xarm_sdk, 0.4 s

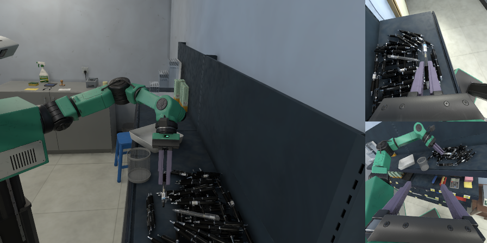R 310 -78 251, 18 85 -50, 82 -41 -39, 80. L 542 253 97, 41 -51 -76, -78 -62 0, 10. Camera 897 -178 511, -53 76 -38, 80 59 5
right.set_servo_cartesian([310.0, -78.3, 251.4, -141.6, -50.7, 32.3])
right.set_gripper_position(850)
left.set_servo_cartesian([542.1, 253.0, 97.1, 179.8, -40.8, -51.2])
left.set_gripper_position(101)

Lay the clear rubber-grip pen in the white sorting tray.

right.set_servo_cartesian([310.2, -78.0, 251.4, -141.7, -50.7, 32.3])
left.set_servo_cartesian([537.2, 257.7, 99.7, 180.4, -40.7, -50.1])
left.set_gripper_position(0)
